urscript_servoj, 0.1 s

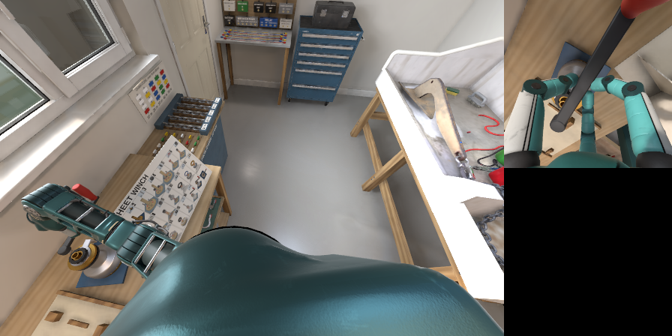R joints -49 46 66 18 -68 155, 463 491 223, 7 12 -99, -28 -95 -13, 16, tips 0 -24 153, 11 6 148, -11 6 148. Torso joints 749. Base. Camera 98 -24 832, 53 -19 -83, -33 -94 0
servoj([-0.8514, 0.8087, 1.1593, 0.3141, -1.1923, 2.7044])
rq_move(227)
set_thumb([0.000, -0.024, 0.153])
set_index([0.011, 0.006, 0.148])
set_middle([-0.011, 0.006, 0.148])
set_torso([0.749])
set_base([0.000, 0.000, 0.0000])

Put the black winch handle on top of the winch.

servoj([-0.8555, 0.8325, 1.0975, 0.3496, -1.1679, 2.6712])
rq_move(253)
set_thumb([0.000, -0.004, 0.144])
set_index([0.003, -0.003, 0.142])
set_middle([-0.003, -0.004, 0.142])
set_base([0.000, 0.000, -0.0005])
